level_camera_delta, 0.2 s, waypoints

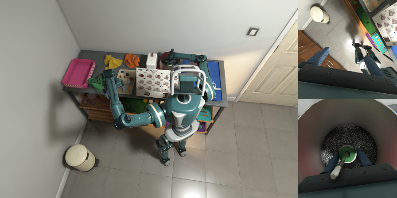R 163 1449 1336, -1 93 38, 100 0 1, 56. L -278 1060 705, 0 100 0, 88 0 48, 110. Base. Camera 1578, -4 85 52, 100 4 0

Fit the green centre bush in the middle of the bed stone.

R500483500499500500501 L500500500 B500500500
